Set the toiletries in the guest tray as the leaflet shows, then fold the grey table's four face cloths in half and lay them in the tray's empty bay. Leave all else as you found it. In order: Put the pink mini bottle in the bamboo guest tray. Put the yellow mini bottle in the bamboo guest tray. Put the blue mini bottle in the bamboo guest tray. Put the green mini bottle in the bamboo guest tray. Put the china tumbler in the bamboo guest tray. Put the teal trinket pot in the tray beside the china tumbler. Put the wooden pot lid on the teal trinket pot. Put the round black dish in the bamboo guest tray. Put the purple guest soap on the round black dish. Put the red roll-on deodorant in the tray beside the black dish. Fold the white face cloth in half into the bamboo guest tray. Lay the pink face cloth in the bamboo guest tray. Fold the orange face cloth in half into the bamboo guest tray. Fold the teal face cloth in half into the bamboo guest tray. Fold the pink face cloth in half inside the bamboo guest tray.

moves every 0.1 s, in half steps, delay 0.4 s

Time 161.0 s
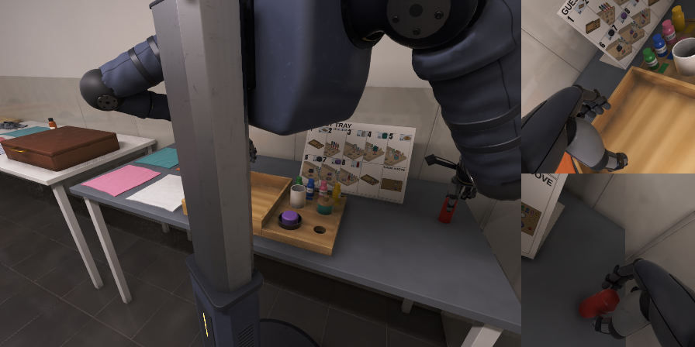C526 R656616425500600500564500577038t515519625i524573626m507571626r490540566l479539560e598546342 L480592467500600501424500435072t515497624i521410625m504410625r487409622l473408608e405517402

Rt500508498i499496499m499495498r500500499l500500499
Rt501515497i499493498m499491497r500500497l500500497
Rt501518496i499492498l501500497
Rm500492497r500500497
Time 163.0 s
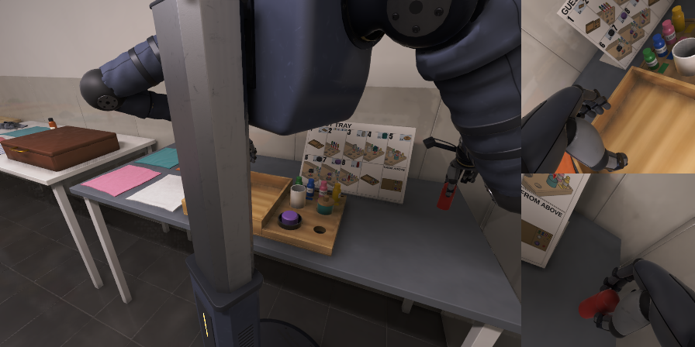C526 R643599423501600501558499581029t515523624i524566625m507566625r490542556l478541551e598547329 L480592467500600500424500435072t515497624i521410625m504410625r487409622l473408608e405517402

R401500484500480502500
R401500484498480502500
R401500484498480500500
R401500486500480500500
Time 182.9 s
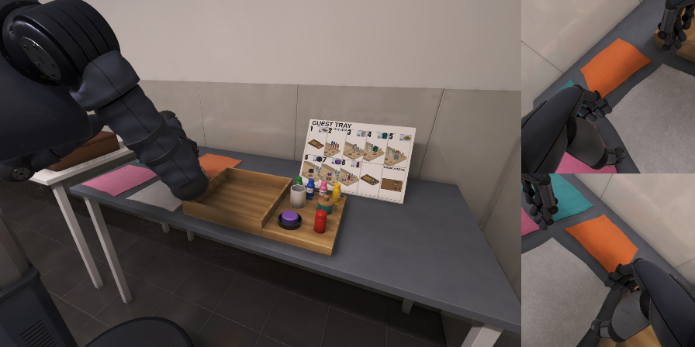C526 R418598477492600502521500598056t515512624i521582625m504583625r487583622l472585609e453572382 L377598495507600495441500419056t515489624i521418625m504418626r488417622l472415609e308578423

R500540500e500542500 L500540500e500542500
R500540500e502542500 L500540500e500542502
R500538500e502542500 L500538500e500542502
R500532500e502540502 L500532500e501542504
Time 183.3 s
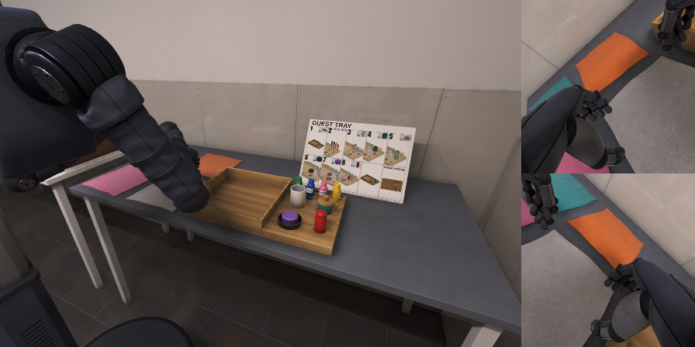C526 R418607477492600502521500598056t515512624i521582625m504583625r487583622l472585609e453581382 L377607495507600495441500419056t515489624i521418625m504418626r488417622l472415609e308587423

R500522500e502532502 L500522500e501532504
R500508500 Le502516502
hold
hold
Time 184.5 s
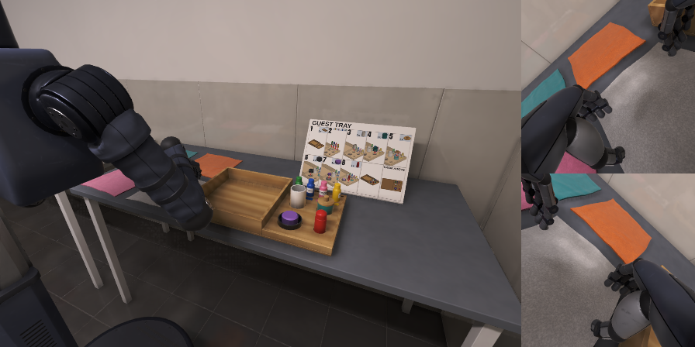C526 R418619477492600501521500598056t515512624i521582625m504583625r487583622l472585609e453592382 L377619495507600495441500419056t515489624i521418625m504418626r488417622l472415609e308598423

R500522500 L500522500
R500516500 L500516500
R500512500 L500512500
R500512500 L500512500
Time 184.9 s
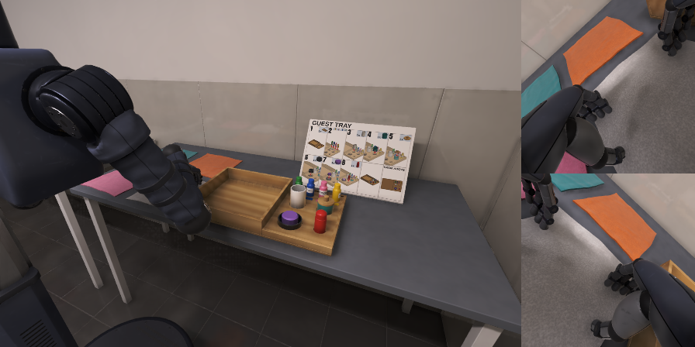C526 R418626477492600501521500598056t515512624i521582625m504583625r487583622l472585609e452593380 L377626495507600495441500419056t515489624i521418625m504418626r488417622l472415609e307598421

hold
hold
hold
R500504500502500498500t500504500i500496500m500496500r500496500l500496500 L500506498502502500500t500495500i500504500m500504500r500504500l500505500
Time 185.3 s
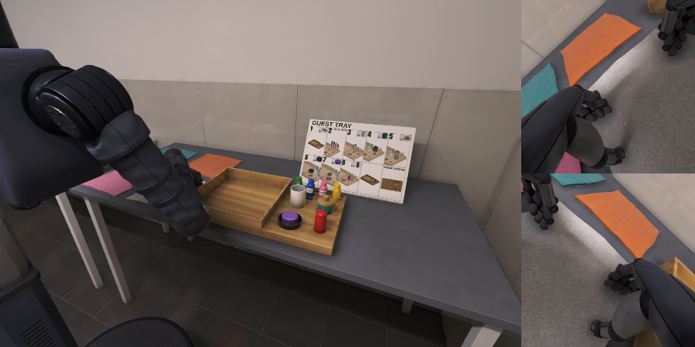C526 R418629477492600502521500598056t515512624i521582625m504583625r487583622l472585609e452593379 L377629495507600495441500419056t515489624i521418625m504418625r488417622l472415609e307598420

R498504498504500499500t500505500i500495500m500495500r500495500 L498506498504502499500i500505500m500505500r500505500l500506500
Ri500495500r500495500l500496500 L498506498502500498500i500505500r500505500l500506500
Rt500505500i500495500m500495500r500495500l500496500 Lt500495500i500505500m500505500r500505500l500506500
R500504500500500500500i500495500m500495500r500495500l500496500 Lt500495500i500505500m500505500r500506500l500506500
Rt500505500i500495500r500495500l500495500 L500506502i500505500m500505500r500506500l500506500
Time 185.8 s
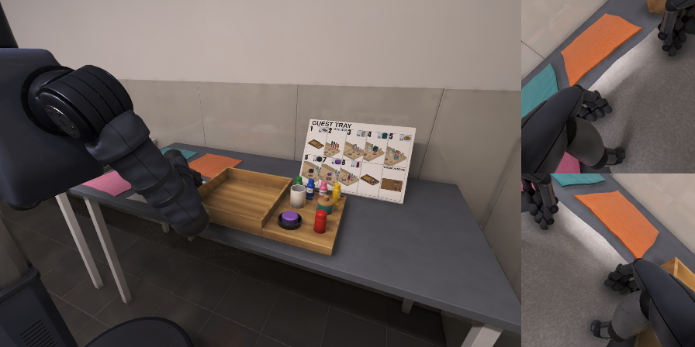C526 R418629477492600504521498598055t515512624i521581625m504582625r487581622l472582609e452593379 L377629495508600497441502419055t515489624i521420626m504419625r488419622l472418609e307598419

Ri500495500m500495500r500495500l500495500 Lt500499500i500505500m500505500r500506500l500506500
Ri500495500m500495500r500494500l500495500 Li500506500m500505500r500506500l500506500
Rt500505500i500495500m500495500r500494500l500495500 Li500506500m500505500r500506500l500505500
Rt500506500i500495500m500495500r500494500l500495500 Li500506500m500506500r500506500l500505500
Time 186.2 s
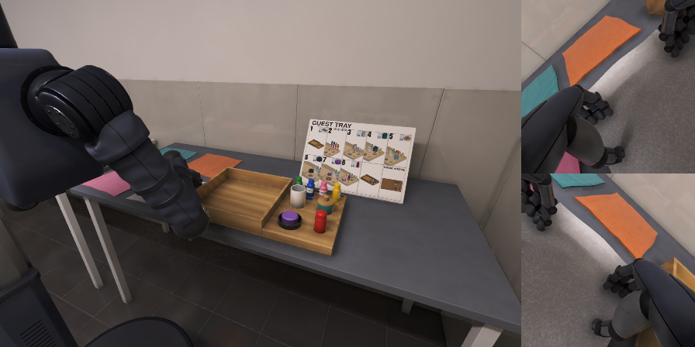C526 R418629476492600504520497598048t515514624i521574625m504578625r487575622l472577609e452593378 L377629495508600497441503419048t515488624i521426626m504423625r488426622l472426609e306598419

Ri500495500m500495500r500494500l500495500 Li500506500r500506500l500505500
R502506500t500507500i500494500m500494500r500494500l500495500 Li500506500m500507499r500506500l500505500
Rt501507500i500494500r500494500l500495500 Li500506500m500502499r500506499l500505500
Rt501508500i500494500m500493500r500494500l500494500 Li500506500r500506499l500505500
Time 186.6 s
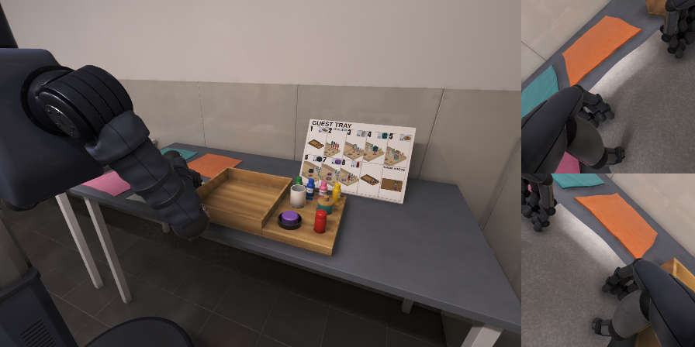C526 R418629476492600505520497598041t515515625i521568626m504575626r487567622l472570609e452593378 L377629495508600497441503419044t515489624i521433626m504426626r488434622l472433609e307598419

Rt500508499i500494499m500498499r500494500l501494500 Li500507500r500506500l501505500
Rt500509499i500494500m500499499r500494500l501494500 Li500507500l501505500
Rt500508500i500494500r500494500l500494500 Li500508499r500505500l500505500
Ri500495500r500494500l500495500 Li500508499r500506500l500505500
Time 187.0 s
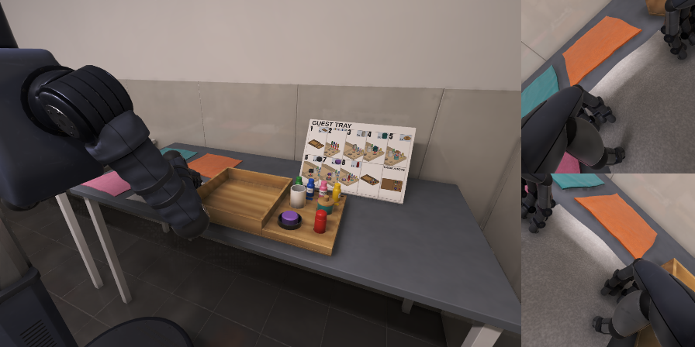C526 R418629477492600505520497598035t515518625i521562626m504573626r487561622l472565609e452593378 L377629495508600498441503419040t515489624i521439626m504428626r488440622l472438609e307598419

Rt500505500i500493500r500494499l500495500 Li500508498r500506500l500505500
R502506500t500503499i500494499r500494499l500494500 Lt500494500i500504499r500501500l500502500
Ri500494499l500494500 Lt501483498i499505498m500504499r500496499l500496500
Rt500511498i500497499m500498499r500507500l500501500 Lt502472495i499509496m500507498
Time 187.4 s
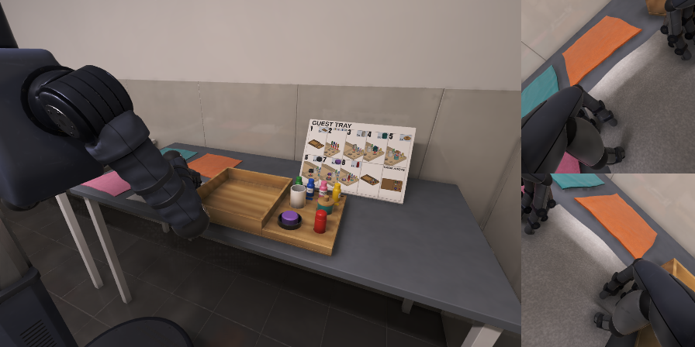C526 R418629477492600505520497598026t515523625i521556626m504573626r487554622l472557609e452593378 L377629495508600497441503419036t515488624i521447626m504428625r488446622l472445609e307598419

Rt501522495i499493497m500495499l501507500 Lt503465491i498513493m500510497r500497500l500497500
Rt503531490i499489494m500492498 Lt502473492i499512494m500510497r500501500l500501500
Rt503531488i499488494m500490497r500502500l500503500 Li498509496m500508499r500503501l500503500
Rt503531488m500491498r500499500l500499500 Lt502486495m500507499r500504500l500504500
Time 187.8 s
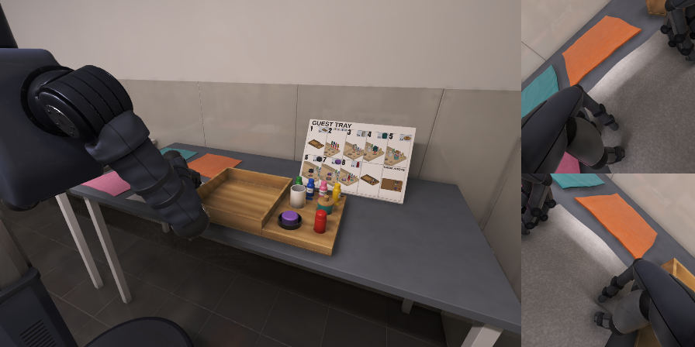C526 R418629476492600505520497598023t515524625i521549625m504573626r487548621l472551610e452593378 L377629495508600497441503419026t515482624i521453624m504428625r488447621l472446609e306598419

Ri498487494m500493498r500498500 Lt503485495m500506500r500505500l500505500
Rl500498500 Lt504483494i498511494m500507499r500505500l500505500
Rt504531488i500485493m500496499r500498500 Lt504482494m500507499
Rl500498500
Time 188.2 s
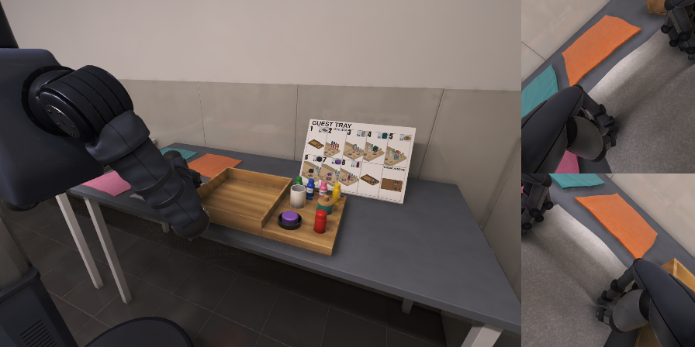C526 R418629477492600505520497598011t515531624i520546624m504567624r487556621l472557610e452593378 L377629495508600497441503419001t514463620i521456623m504438623r487447622l472446609e306598419

Rt503531487m500496499r500498501 Lt505483493m500507498
Rl500498500
R502502500 L498502500
R502498500m500497500 L498500500
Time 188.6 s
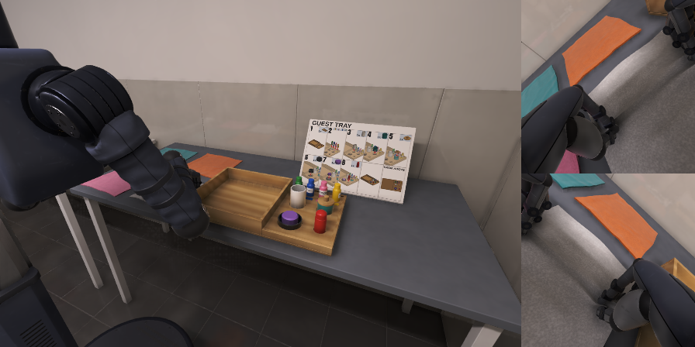C526 R418629476492600504520497598008t515533624i521548625m504564623r487553621l472555610e452593378 L377629495508600498441503419000t513461621i521456624m504441624r487452622l472451609e306598419

R502496500 L498496500
R502494500 L498494502
R502492500m500497499 L500490502
R502490500t505527488r500499500l500499500 L500490500m501503499
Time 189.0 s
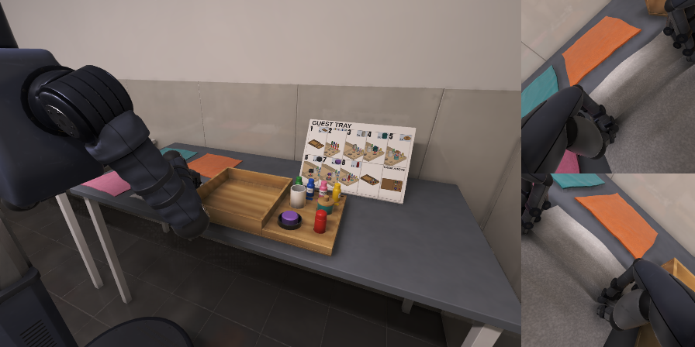C526 R418629476492600504520497598006t515535624i521549625m504562623r488551622l472553610e452593378 L377629495508600498441503419000t513460621i521455624m504443624r487452622l472451609e306598419

R500486500 L500486500t505484494
R500480500 L500482500
R500474500i497481491 L500474500
R500472500 L500470500m500501500
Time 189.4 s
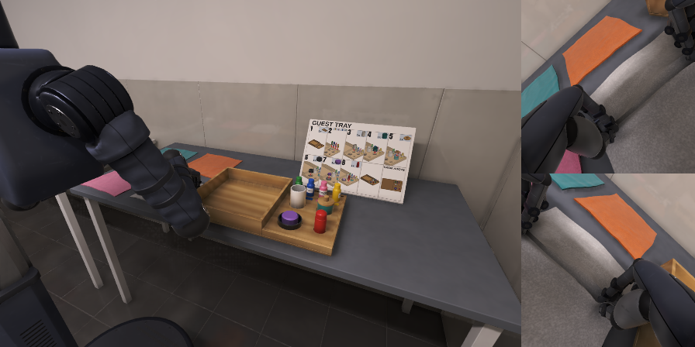C526 R418628476492600504521497598003t513538623i522550626m504561623r488551622l472553610e452593379 L377627495508600497441503419000t513459620i521455624m504446623r487453622l472451609e306598419

R500468500 L502468500t503504504i500499501m499498503
R500468500 L500470500t503502504m499500503
R500472500 L500472500i500496501m500501502r500496500l501496500
R498478500e506494509 L500478500t502496501m500504501
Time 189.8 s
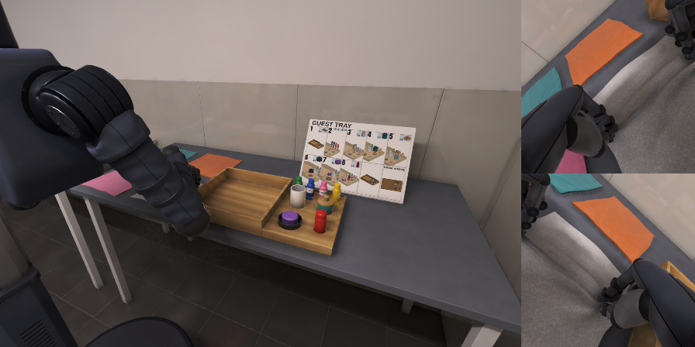C526 R418623476492600504521497598001t513539623i522550626m504560623r488550622l472552610e452593380 L377623495508600497441503419000t512458621i521454624m505447622r487453622l472451609e307598421

R500488500 L500488500t502495498i500500499m500501499
L500496500t502495498m500501499
Lt502497499i500499500
Lt502495499i499500500m500501500
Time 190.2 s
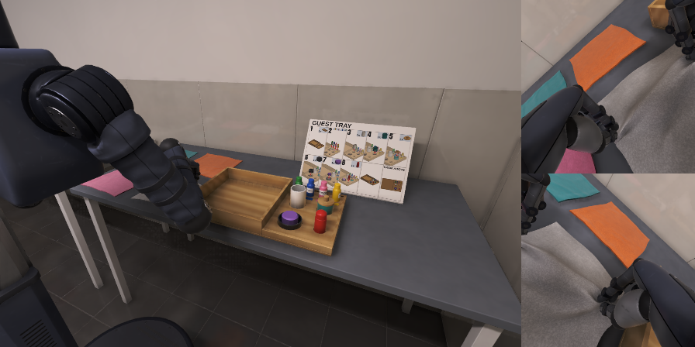C526 R418617476492600504521497598000t513540623i522551626m504560623r488550622l472552610e453592382 L377617495508600497441503419000t513461625i521452625m504447625r487451622l473450609e307598423

hold
R500506500
R500514500 Li501500500
R500522500
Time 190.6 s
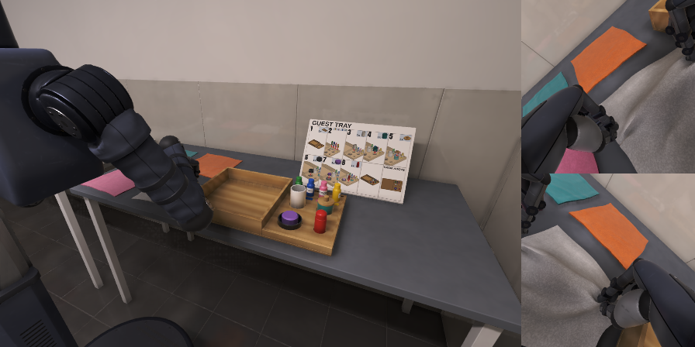C526 R418616477492600504521497598000t513540623i522551626m504560623r488550622l472552610e454592382 L377616495508600497441503419000t513460624i521452625m504448625r487449622l473447609e307598423

R500528500
R500532500 Lt502497499
R500532500
R500528500
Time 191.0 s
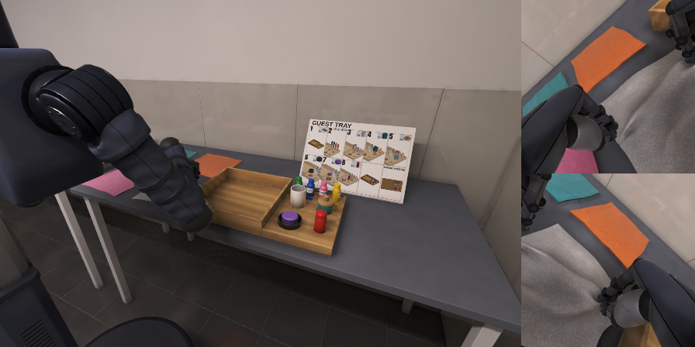C526 R418619477492600504521497598000t513540623i522551626m504560623r488550622l472552610e453592381 L377616495508600497441503419000t513459624i521451625m504449625r487449622l473447609e307598423

R500520498
R500516500
R500514500
R500512500
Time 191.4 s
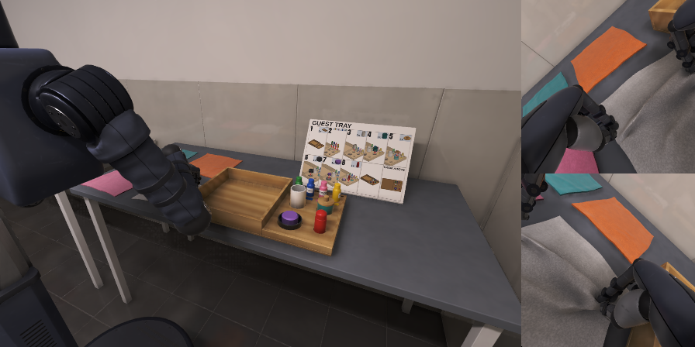C526 R418626477492600504520497598000t512540623i522551626m504560623r488550622l472552610e452593379 L377616495508600497441503419000t513459624i522451625m504449625r487449622l473447609e307598423

R500510498
R500508498
hold
hold
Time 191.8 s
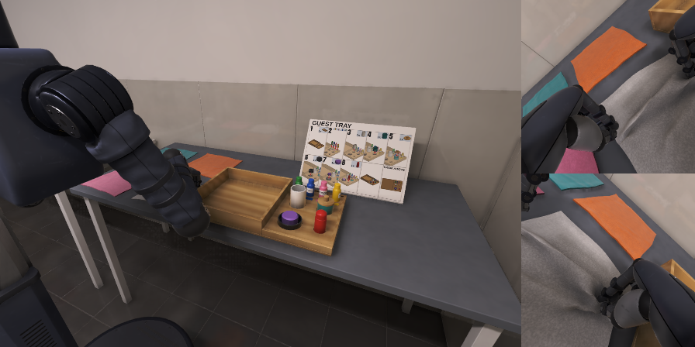C526 R418628477492600504520497598000t512540623i522551626m504560623r488550622l472552610e452593379 L377616495508600497441503419000t513459624i522451625m504449625r487449622l473447609e307598423

Rt506524489
Rt504512495i498493497m500506501r499509502l498508502
Rt503486502i500519502m500518503r499523502l497520503
Rt503465502i499534501m500524503r499539500l500533500
Rt503459502i499536500m500528502r501534498l501529498
Rt502461499i498527498m500525500r502526497
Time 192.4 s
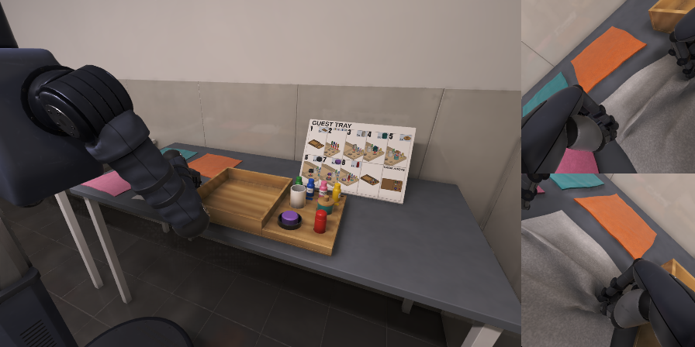C526 R418628477492600505520497598001t512540623i522551626m504561623r487551622l472553610e452593378 L377616495508600497441503419000t513459624i522451625m504449625r487449622l473447609e307598423

Rt501474496i499524495m500520499r502518496l502512496
Rt501486496i500519495m500514498r502512497
Rt499500500i500509498m500505500r500503499l501503499
Rt499515503i501493502m500494501r499489501l500498501
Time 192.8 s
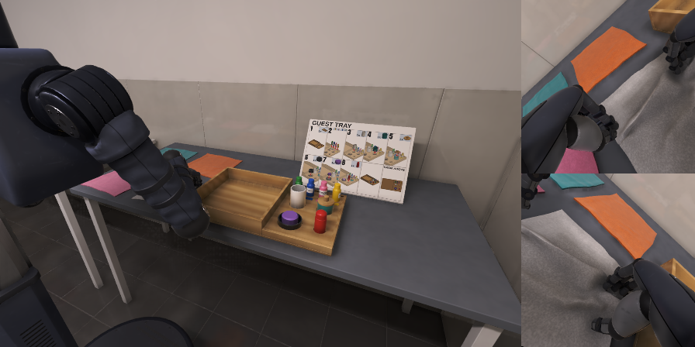C526 R418628476493600505521497598069t515503625i521584627m504589625r487590622l471587610e452593378 L377616495508600497441503419000t513459624i522451625m504449625r487449622l473447609e307598423

Rt500526504i500484503m500488502r499487502 Li500499500
Rt501533501i500480502m500485501 Lt501497499
Rt501526499i500485500r500496501
Rt501515498i500491499m499491499r500494500l500495500 Li500499500
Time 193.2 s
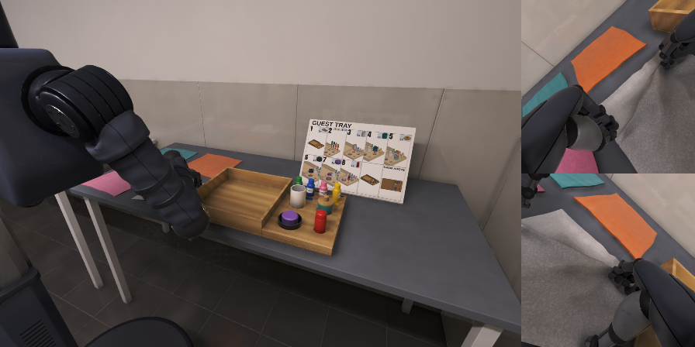C526 R418629477493600505521497598089t515494623i520597624m505599624r488597620l472591609e452593378 L377616495508600497441503419000t513459624i522451625m504449625r487449622l473447609e307598423

Rt500509497i500489498m500486499r500488500l500488500
Rt500502498i500492499m500486499r500484500l500484500
Rt499498500i500495500m500490500r500487500l500488499
Rm500494500r500491500l500492500
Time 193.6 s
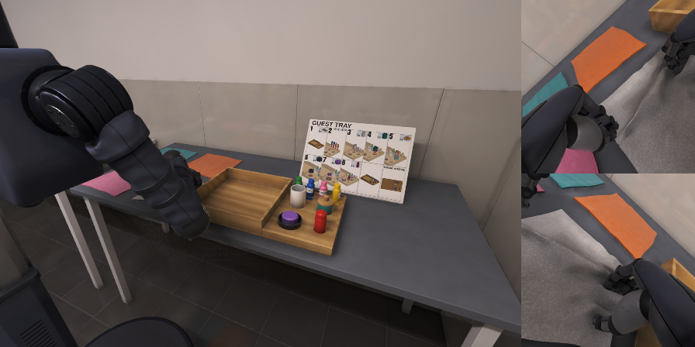C526 R418629477493600504521497598042t516525625i521576625m504586625r488586622l473588610e452593378 L377616495508600497441503419000t513460624i521451625m504449625r487449622l473447609e307598423

Rt499496501m500496500r500495500l500495500
Ri500499500m500496500r500496500l500496500
Rt500498500m500496500r500497500
Rt500498500l500498500
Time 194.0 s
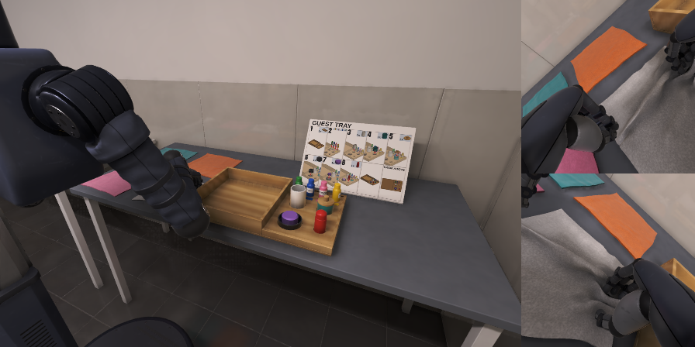C526 R418629477493600504521497598032t516525623i521569625m504575625r488569622l472571609e452593378 L377616495508600497441503419000t513460624i521452625m504449625r487449622l473447609e307598423

Rr500498500
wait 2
Rt500499501
Li501498500
Lt501497498
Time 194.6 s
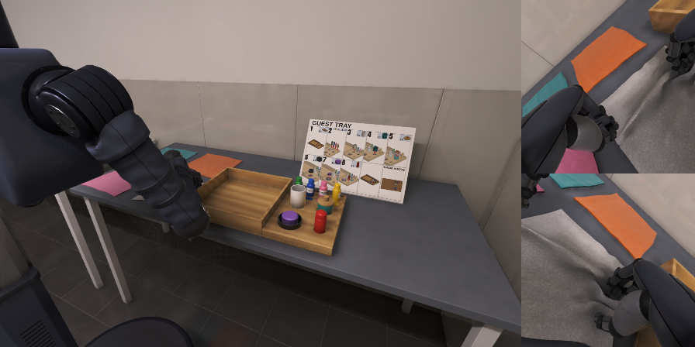C526 R418629477493600504521497598033t515522624i520568625m504573626r488564622l472567609e452593378 L377616495508600497441503419000t513460624i521452625m504449625r487449622l473447609e307598423

Rm500497500l500499500
Rm500496500r500499500
Lt501497499i500498500
Rl500499500
Rt500500499 Li500498500
Ri500499501 Li501498500
R500496498t500499500i501502501m500499499r500503500l500503500 L499500496t501503501i501489503m500494501r500494501l498494501
R500488498t500495501i501507501m500503500r500510501l500510500 L496502491t501517502i502479503m500487501r500485501l498485502
R500478500t500493500i500511500m500507499r500511500l500513500 L492502486t501526501i501472502m500475501r500475500l499478501
R500472502t500493500i500510500m500507500r500511500l501513500 L491502482t501524500i500476500m500481500l501482500
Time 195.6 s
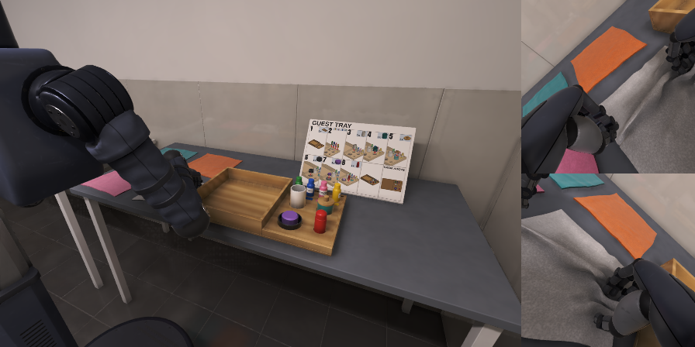C526 R418629477493600505520497598033t515522624i520568625m504572626r488563621l472565609e452593378 L377616495508600497441503419000t513460623i522452625m504449625r487449622l473447609e307598423

R498472500t500496500r500509499 L488504475498500500500i499484498m500486499r500489499l501489499
R497476495m500502500r500506500l500504500 L487506471498500502500t500505499i499492497m500493499r500493499l501491498
R493480482 L487504469t500501500i499497498
R487486469 L488504467
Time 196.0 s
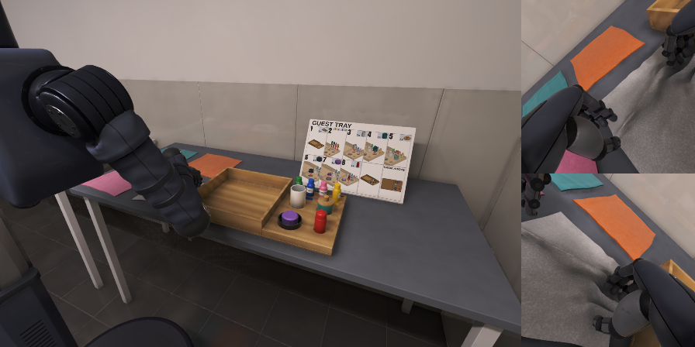C526 R418625476492600504521497598046t515516624i521577626m504577625r488574622l472578610e452593379 L376616492508600497441503419039t514482625i523428628m504428626r487427623l471427611e306598421

R481490460498500502500 L486504467498500500500
R478492455e500506478 L485506471t501499500i499501500
R480492454e502504476 L488504475498500502500
R482494456498500500500 L492504478
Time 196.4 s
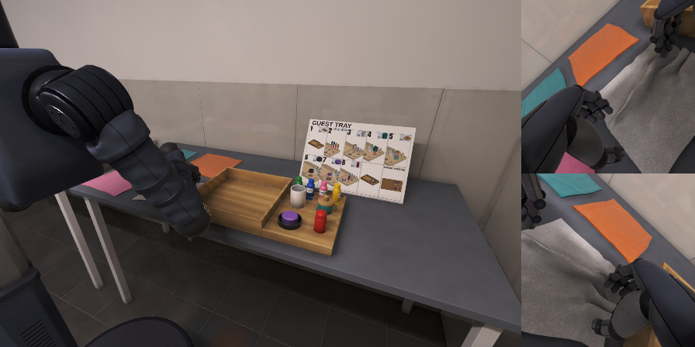C526 R417621473492600504521497598050t515514625i521579626m504579625r488580622l472581610e452593378 L373617486508600496441502419051t514487624i522420625m504421625r487420622l472419609e302597415

R486496467496500501500 L495502483
R490498478 L496502489
R494498489
L498500500
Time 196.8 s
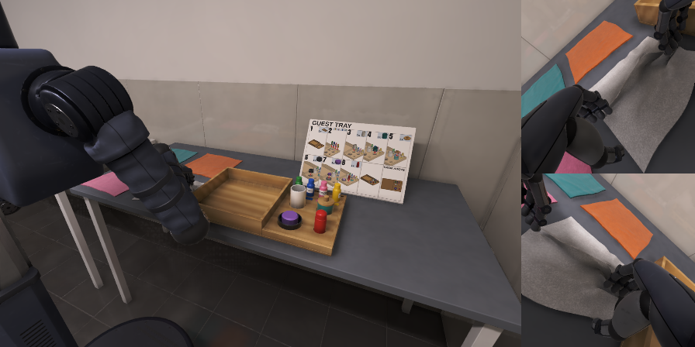C526 R412619463492600503521499598050t515514625i521579626m504579625r488580622l472581610e452595372 L370618480507600495441500419050t515486624i521421625m504421625r487420622l472418609e299597410

hold
hold
hold
Lt500502501i500496501m500503499r500501500
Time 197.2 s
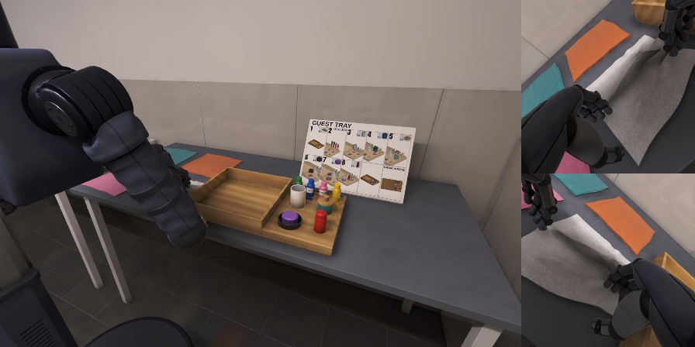C526 R411619460491600502521500598050t515514625i521579626m504579625r488580622l472581610e452595370 L370618479507600495441500419050t515486624i521421625m504421625r487420622l472418609e298596409

Lt500510501i498488501m501519490r500512496l501505500
Lt500519500i496482500m502533470r501533478l504526494
Lt500522498i495479498m502531460r502538459l507542474
Lt500517498i496485497m502517462r503526454l505536457
Lt500510498m501504478r502509467l503516461
Lm500500490l500502476
Lm500500496r500500495
